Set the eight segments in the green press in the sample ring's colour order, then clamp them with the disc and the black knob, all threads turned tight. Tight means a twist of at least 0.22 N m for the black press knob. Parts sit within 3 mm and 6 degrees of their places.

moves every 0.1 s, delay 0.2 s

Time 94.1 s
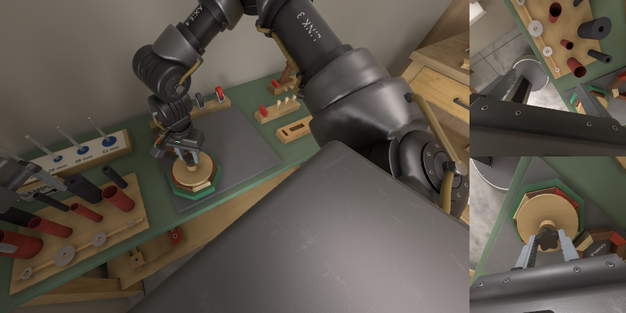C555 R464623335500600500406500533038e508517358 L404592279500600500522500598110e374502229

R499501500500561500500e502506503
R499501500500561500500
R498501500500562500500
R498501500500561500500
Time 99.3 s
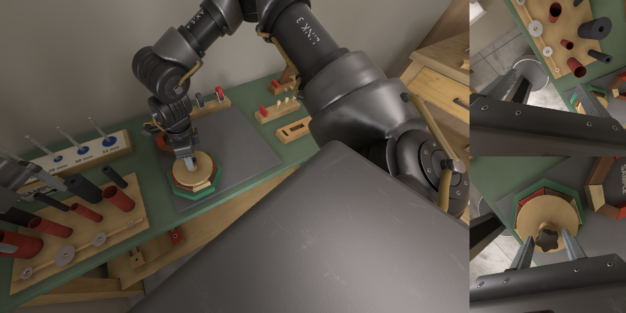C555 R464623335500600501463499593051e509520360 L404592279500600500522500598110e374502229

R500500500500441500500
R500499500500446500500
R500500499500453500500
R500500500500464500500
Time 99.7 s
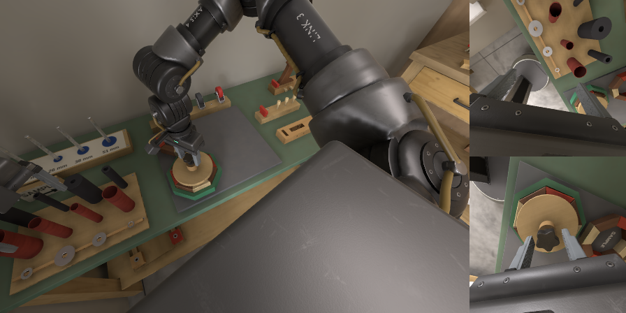C555 R464623335500600500407500537051e508517359 L404592279500600500522500598110e374502229

R500500500500475500500
R500500500500487500500
R500500500
hold
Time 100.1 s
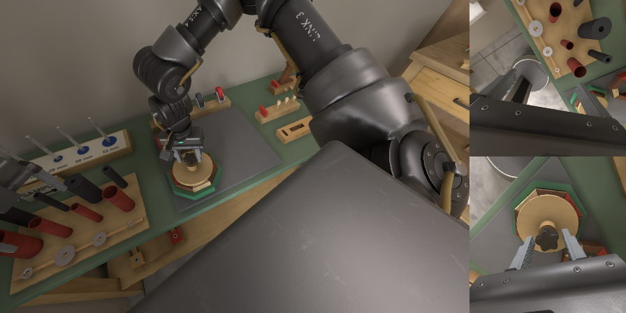C555 R464623335500600500400500492051e508516358 L404592279500600500522500598110e374502229

R500500500500501500460
R500500500500500500460
R500500500500500500460
R500499500500500500461
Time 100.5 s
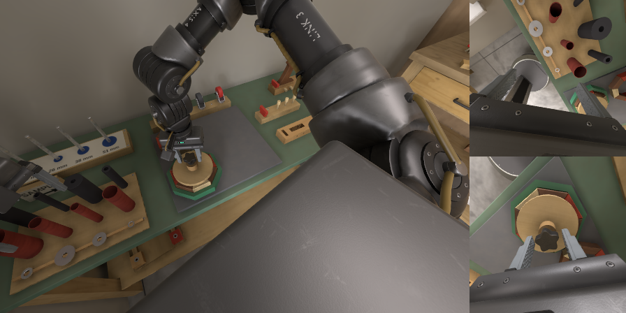C555 R464623335500600500400500491044e508516358 L404592279500600500522500598110e374502229

R500500500500502500500
R500500500500509500500e499498499
R500500500500520500500
R500500500500535500500
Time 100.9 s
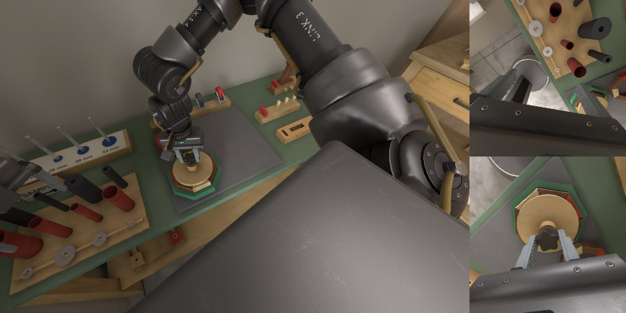C555 R464623335500600500400500493038e508516358 L404592279500600500522500598110e374502229

R500500500500548500500
R500500500500556500500
R500500500500559500500e502505503
R500500500500560500500
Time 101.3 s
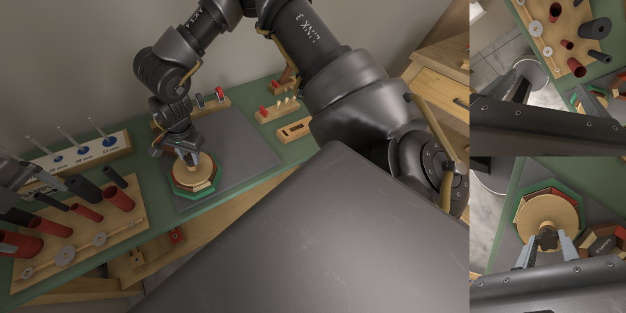C555 R464624335500600500410500543038e508518359 L404592279500600500522500598110e374502229

R500500500500561500500
R500500500500561500500
R499500500500560500500e501505502
R499500500500560500500
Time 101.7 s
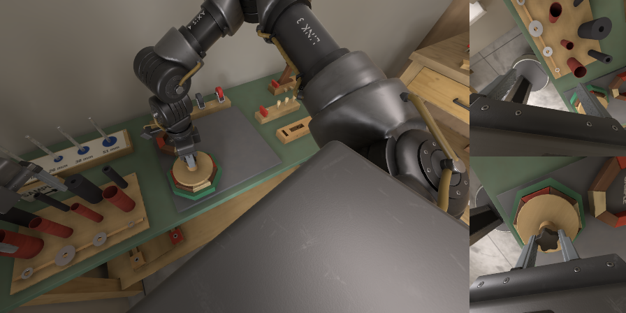C555 R464624335500600500471500596038e509520361 L404592279500600500522500598110e374502230

R499500500501560500500
R500500500501560500500
R500500500500561500500e501505502
R500500500500560500500
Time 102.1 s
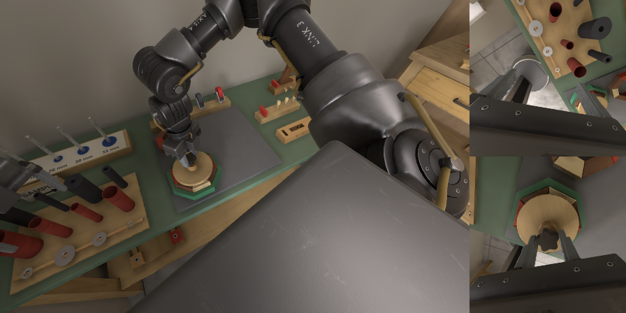C555 R464624335500600500551500586038e510523362 L404592279500600500522500598110e374502229

R500500500500560500500
R500500500500560500500
R500500500500560500500e500505501
R500500500500561500500
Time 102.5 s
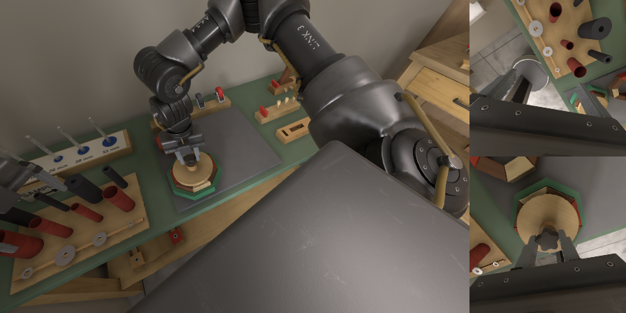C555 R464624335500600500598500521038e511526363 L404592279500600500522500598110e374502230

R500500500500560500500
R500500500500560500500e500505501
R500500500500560500500
R500500500500561500500
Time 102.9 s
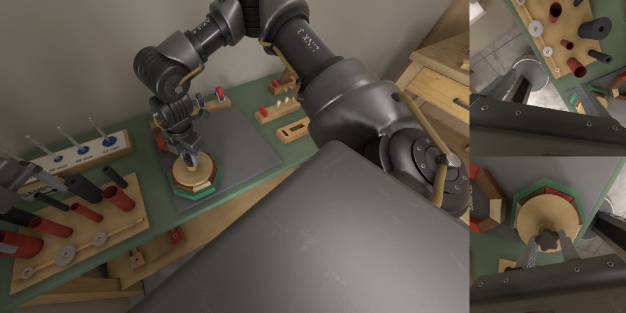C555 R464624335500600500581500442038e511528364 L404592279500600500522500598110e374502229

R500500500500560500500
R500500500500559500500e499504500
R500500500500556500500
R500500500500545500500
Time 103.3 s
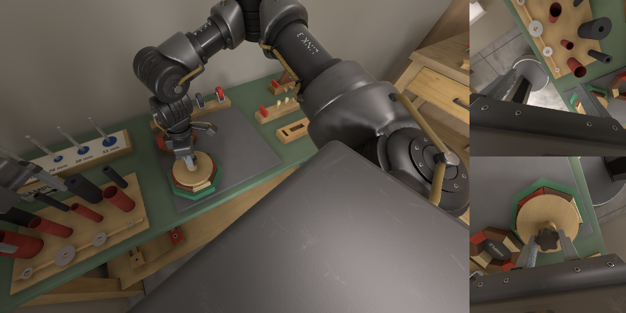C555 R464624335500600500512500401038e512531365 L404592279500600500522500598110e374502229

R500500500500531500500
R500500500500517500500
hold
hold
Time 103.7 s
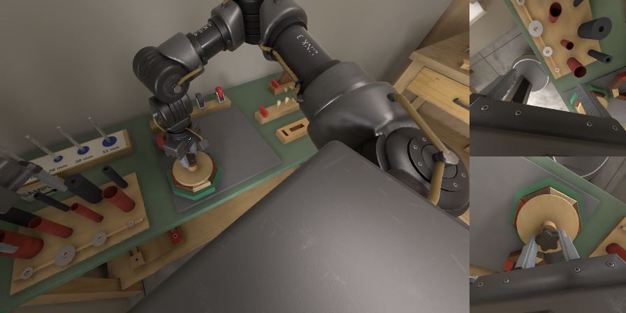C555 R464624335500600500458500409038e512532365 L404592279500600500522500598110e374502229

hold
R500500500500500500513
hold
hold
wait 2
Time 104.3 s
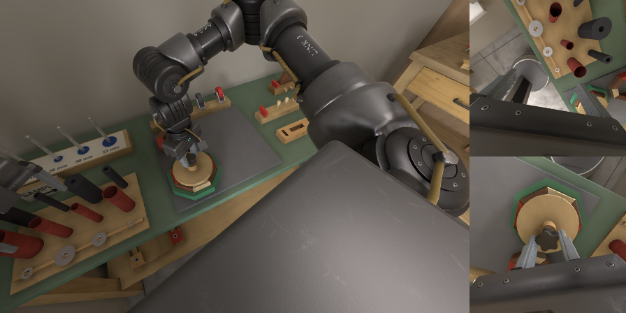C555 R464624335500600500455500411043e512532365 L404592279500600500522500598110e374502229

hold
R500500500500496500500
R500500500500489500500
R500500500500478500500
R500499500500467500500e499494498
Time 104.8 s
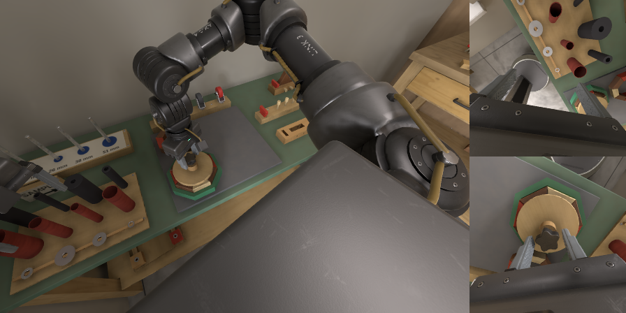C555 R464624335500600500457500410051e512532365 L404592279500600500522500598110e374502229

R500499500500456500500
R500499500500447500500
R500500499500442500500
R500500500500440500500e498493497
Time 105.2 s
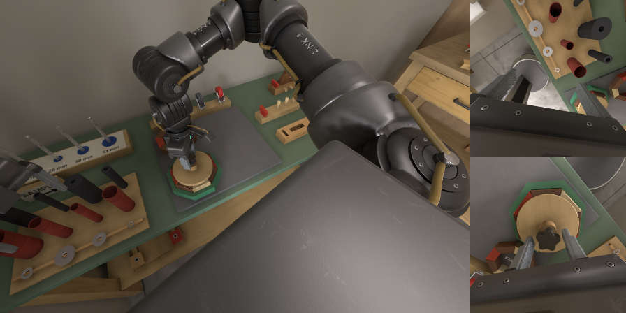C555 R464624335500600500498500400051e512531365 L404592279500600500522500598110e374502229

R500500500500440500500
R501500500500440500500
R500500500500440500500e497494497
R500500500500440500500
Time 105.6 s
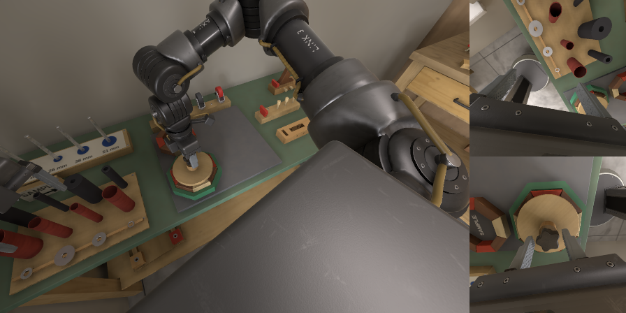C555 R464623335500600500571500429051e511528364 L404592279500600500522500598110e374502229

R500499500500439500500
R501500500500439500500e499491497
R500500500500440500500
R500499500500440500500
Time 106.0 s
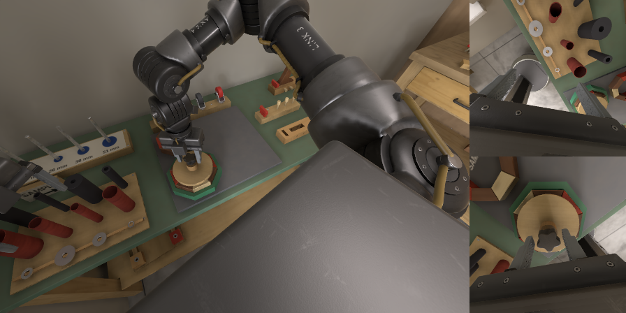C555 R464624335500600500600500505051e511526363 L404592279500600500522500598110e374502229

R500499500500440500500
R500500500500440500500
R500500500500440500500e498493497
R500500500500440500500
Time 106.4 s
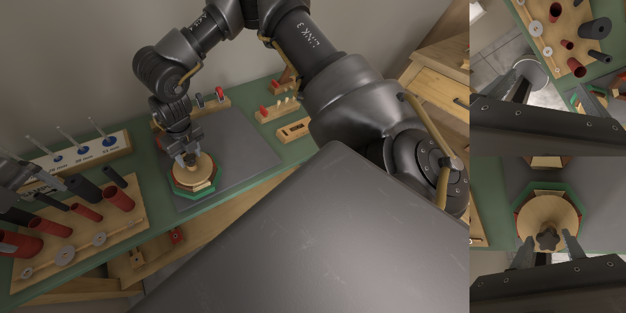C555 R464623335500600500564500577051e510523362 L404592279500600500522500598110e374502229

R500500499500440500500
R500500499500440500500e498492496
R500499500500439500500
R500499500500440500500
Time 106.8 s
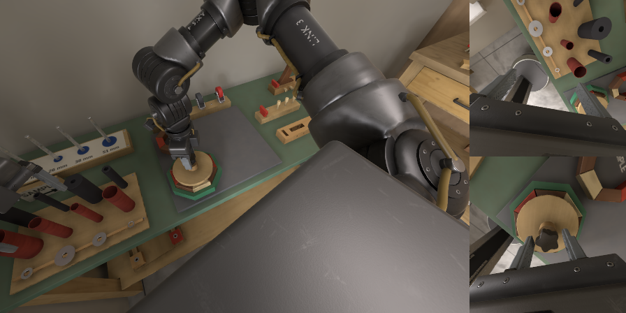C555 R464624335500600500487500599051e509521361 L404592279500600500522500598110e374502229

R500500500499443500500
R500500500499448500500e498493497
R500500501500458500500
R500500500500470500500
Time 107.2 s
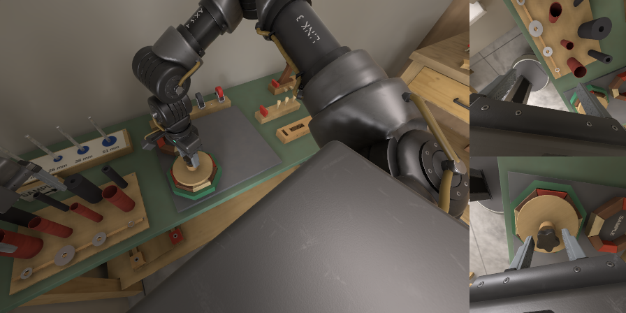C555 R464623335500600500419500558051e508518359 L404592279500600500522500598110e374502229

R500500499500482500500
hold
R501500500
hold
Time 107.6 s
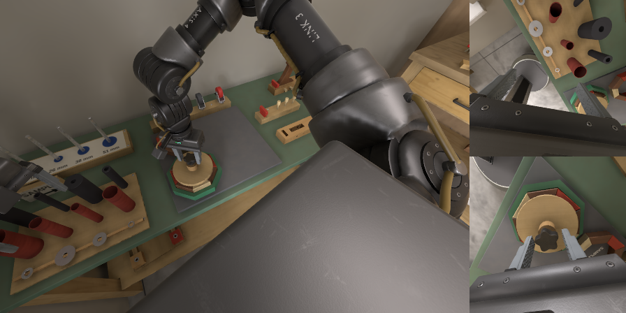C555 R464624335500600500401500516051e508517358 L404592279500600500522500598110e374502230

R500500500500500500460
R500500500500500500460
R500500500500500500460
R500500500500500500460
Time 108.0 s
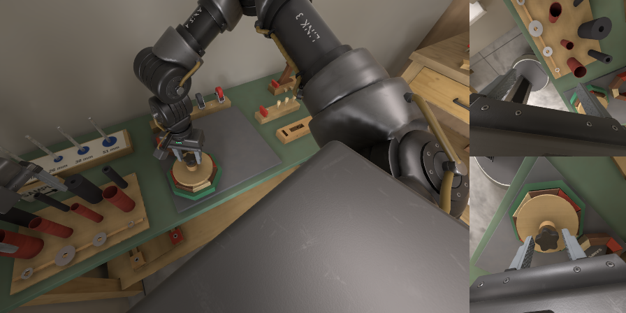C555 R464624335500600500401500515051e508517358 L404592279500600500522500598110e374502229

R499500500500500500490
R499500500500500500490
R499500500500504500490
R499500500500511500500
R499500500500522500500
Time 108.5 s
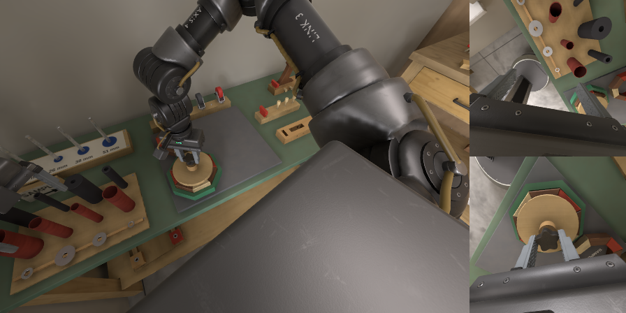C555 R464624335500600500401500514038e507517358 L404592279500600500522500598110e373502230

R499500500500534500500
R499500500500545500500e501504502
R499500500500553500500
R499500500500558500500
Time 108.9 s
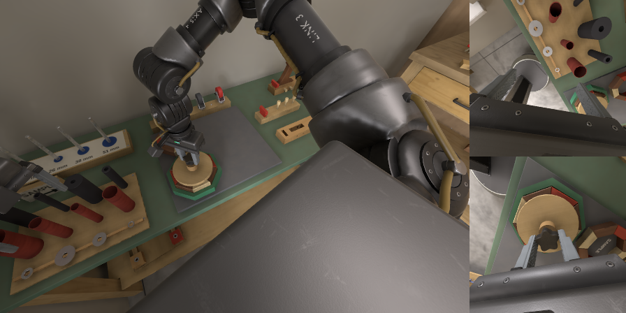C555 R464624335500600500409500541038e508518359 L404592279500600500522500598110e374502229

R499500500500561500500
R499500500500561500500e501505502
R499500500500561500500
R499500500500561500500
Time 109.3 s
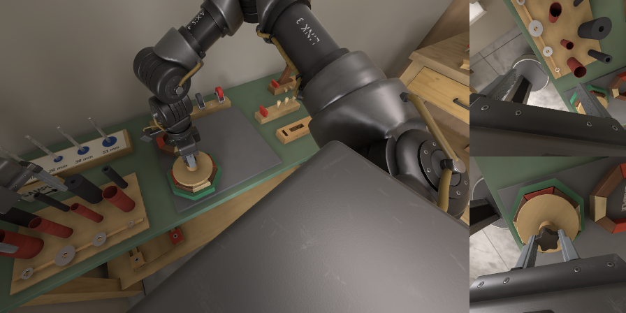C555 R464624335500600500463500593038e509521361 L404592279500600500522500598110e374502229

R499500500500561500500
R499500500500560500500e500505501
R499500500500560500500
R499500500500561500500
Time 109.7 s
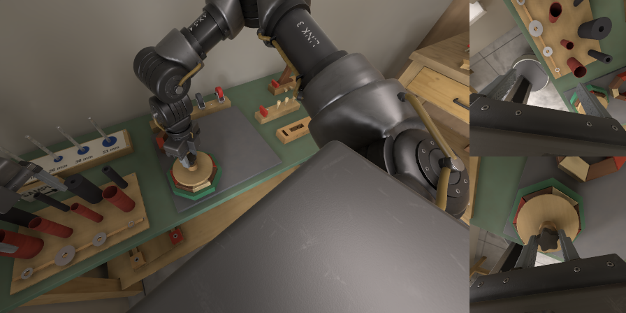C555 R464624335500600500543500590038e510523362 L404592279500600500522500598110e374502229

R499500500500562500500
R499500500500560500500e501504502
R499500500500560500500
R499500500500560500500
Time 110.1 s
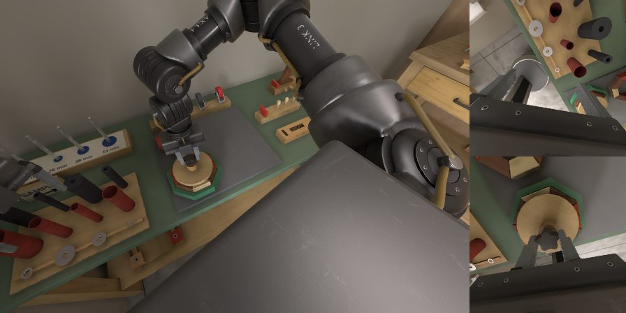C555 R464624335500600500596500529038e511526363 L404592279500600500522500598110e374502229

R499500500500561500500
R500500500500560500500
R500500500500560500500e500505501
R500500500500560500500
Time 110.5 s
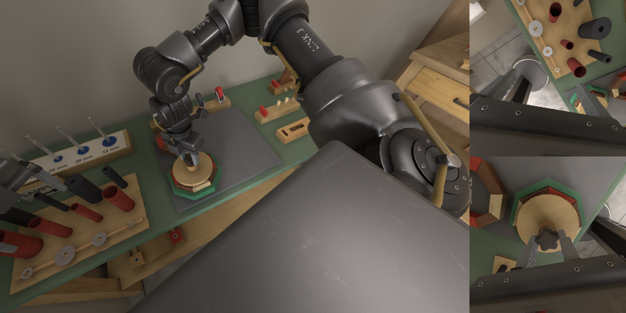C555 R464624335500600500586500448038e511528364 L404592279500600500522500598110e374502229

R500500500500560500500
R500500500500557500500e500505501
R500500500500552500500
R500500500500541500500
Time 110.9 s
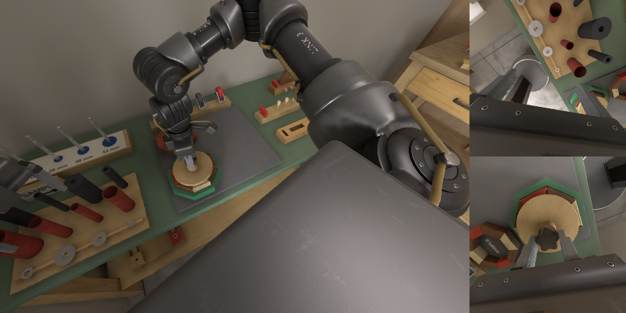C555 R464624335500600500521500402038e511531365 L404592279500600500522500598110e374502229

R500500500500530500500
R500500500500519500500
hold
hold
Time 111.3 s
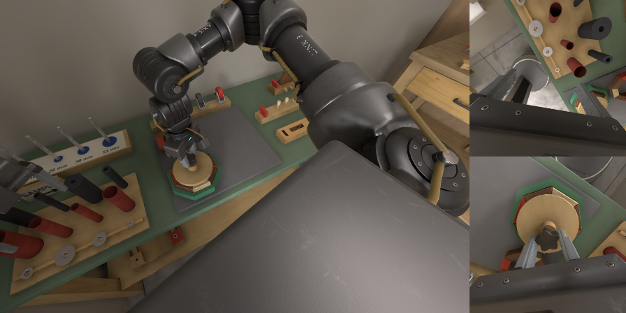C555 R464624335500600500462500407038e512532365 L404592279500600500522500598110e374502229

hold
R500500500500500500513
hold
hold
hold
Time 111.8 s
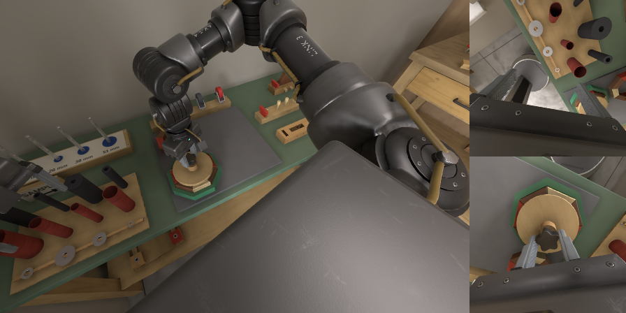C555 R464624335500600500455500411038e512533365 L404592279500600500522500598110e374502229

R500500500500496500500
R500500500500489500500
R500500500500479500500
R500500500500467500500e499494498
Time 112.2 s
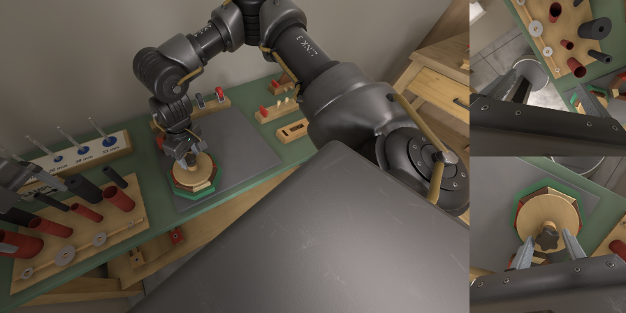C555 R464624335500600500457500410051e512533365 L404592279500600500522500598110e374502229

R500500499500455500500
R500499499500447500500
R500499500500442500500e499493498
R500500500500441500500
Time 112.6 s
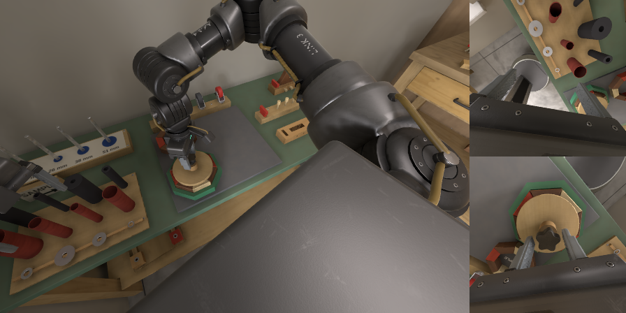C555 R464624335500600500498500400051e511531365 L404592279500600500522500598110e374502229

R500500500500440500500
R500500500500440500500e498493497
R500499500500440500500
R501500500500440500500
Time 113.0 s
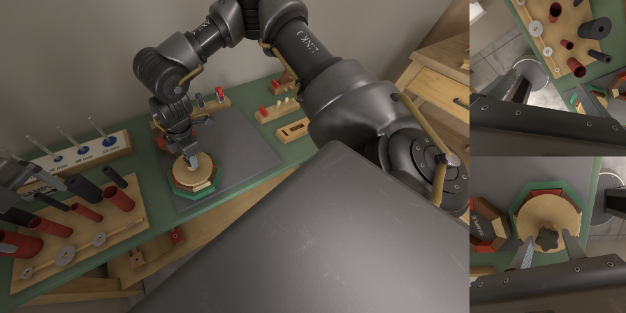C555 R464624335500600500571500429051e511529364 L404592279500600500522500598110e374502229

R500500500500439500500
R500500500500440500500e498492497
R500499500500439500500
R500499500500440500500
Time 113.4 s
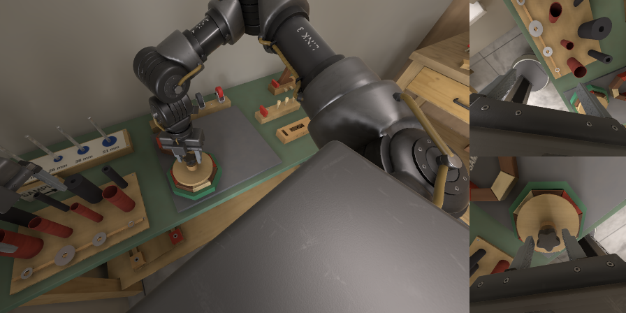C555 R464624335500600500600500504051e511527363 L404592279500600500522500598110e374502229

R500500500500441500500
R500500500500440500500e498493497
R500500500500440500500
R501500500500440500500
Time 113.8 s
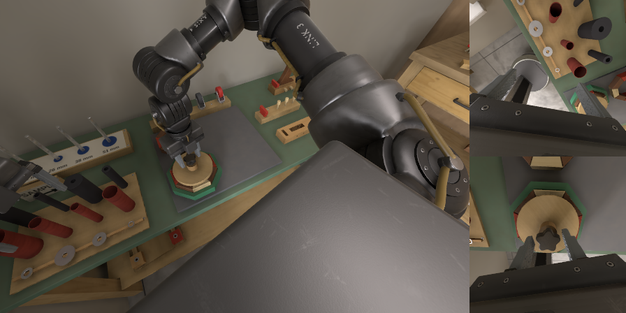C555 R464624335500600500564500577051e510524362 L404592279500600500522500598110e374502229

R500500499500439500500e498493497
R500500500500440500500
R500499500500440500500
R500500500500440500500e498492496
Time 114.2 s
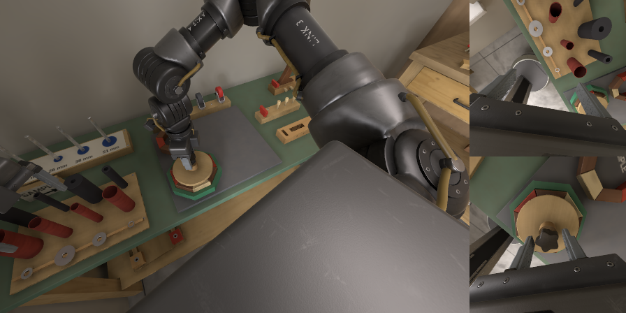C555 R464624335500600500486500599051e509521361 L404592279500600500522500598110e374502229

R501500500500444500500
R500500500500449500500
R500499500500459500500
R500500500500470500500
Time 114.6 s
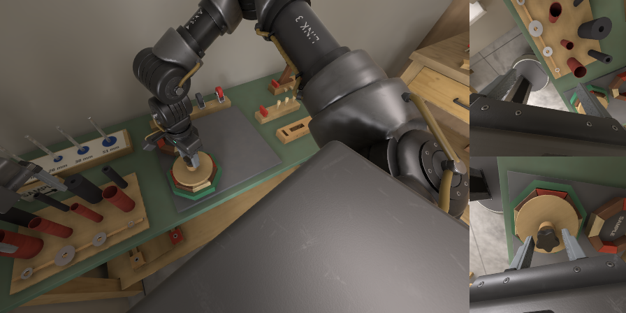C555 R464624335500600500419500558051e508518359 L404592279500600500522500598110e374502229

R500500500500482500500
hold
hold
hold
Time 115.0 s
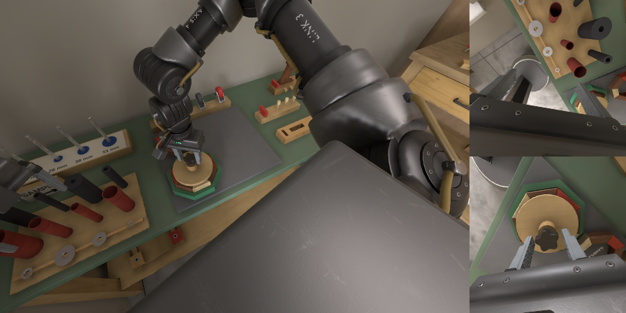C555 R464624335500600500401500517051e508517359 L404592279500600500522500598110e374502229

R501500500500500500460
R501500500500500500460
R500500500500500500460
R499500500500500500490
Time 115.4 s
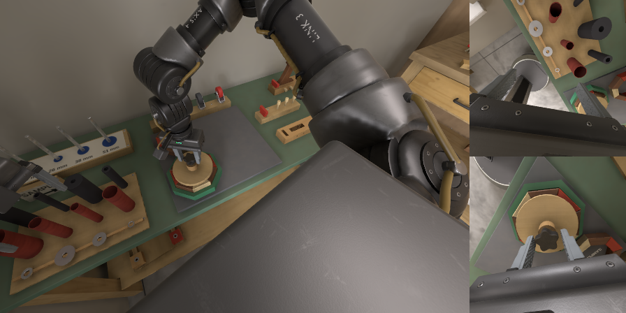C555 R464624335500600500401500515040e508517359 L404592279500600500522500598110e374502229

R499500500500505500490
R500500500500513500490e499499499
R500500500500527500500
R500500500500542500500
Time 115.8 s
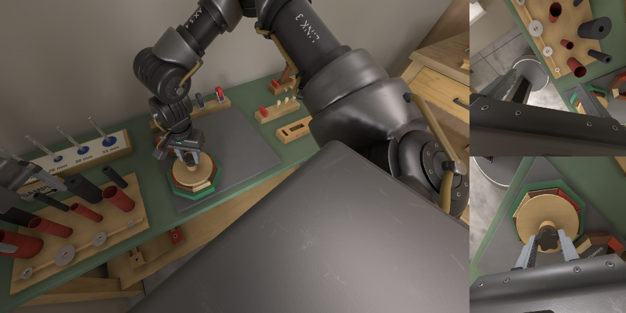C555 R464624335500600500402500519038e508518359 L404592279500600500522500598110e374502229

R499500500500553500500
R499500500500558500500e501507503
R499500500500560500500
R499500500500561500500e502505503
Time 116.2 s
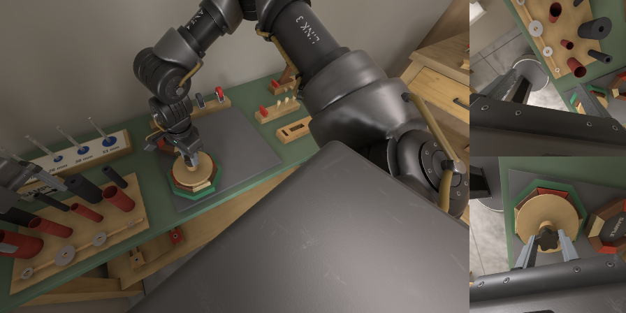C555 R464624335500600500429500571038e508519360 L404592279500600500522500598110e374502229

R499500500500560500500
R499500500500560500500
R499500500500560500500e502506503
R499500500500560500500
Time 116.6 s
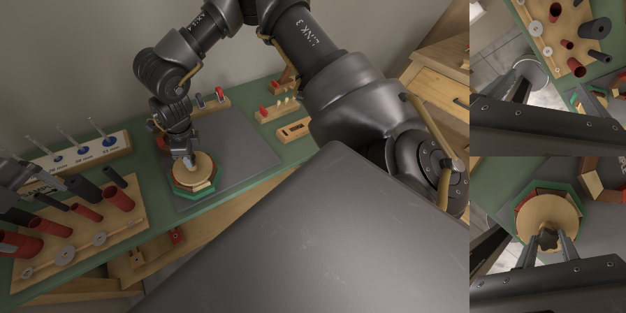C555 R464624335500600500505500600038e509521361 L404592279500600500522500598110e374502230

R499500500500560500500
R499501501500560500500e502506503
R499501501501560500500
R499502501501561500500
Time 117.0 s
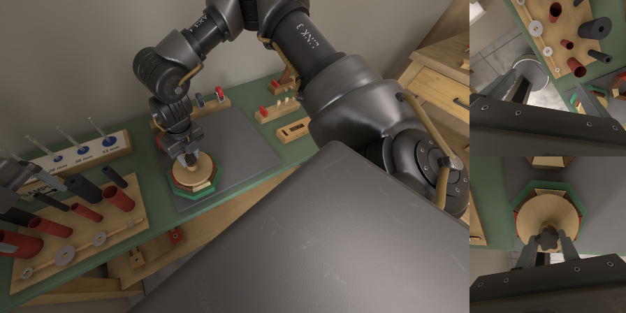C555 R464624335500600500577500564038e510524362 L404592279500600500522500598110e374502229

R499502501501561500500
R499503501501560500500e500507502
R500503501501560500500
R500504501500561500500
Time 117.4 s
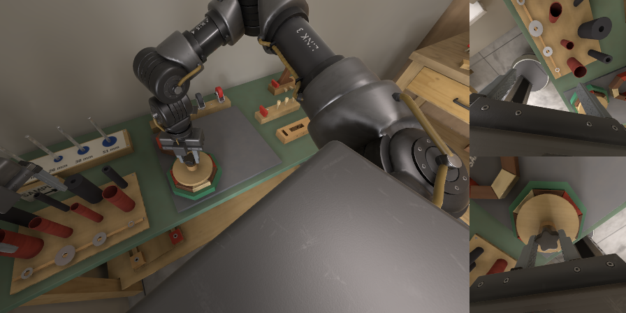C555 R464624335500600500599500487038e510527363 L404592279500600500522500598110e374502230

R500504501500558500500e501506502
R500504501500554500500
R500504501500549500500
R500504500500543500500
